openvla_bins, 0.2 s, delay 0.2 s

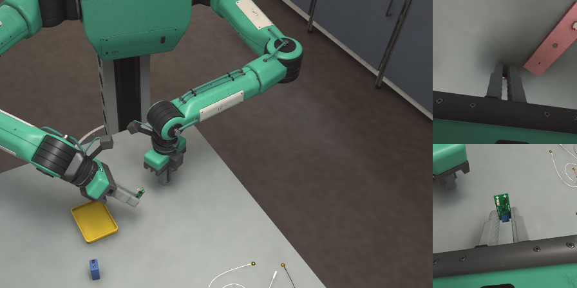R -197 126 1172, 69 49 54, 37 41 -84, 19. L -135 90 1317, -9 70 71, 58 -55 61, 8. Camera 1030, 9 -69 -71

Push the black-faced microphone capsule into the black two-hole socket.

128 128 127 122 124 121 0 121 117 100 119 89 123 16
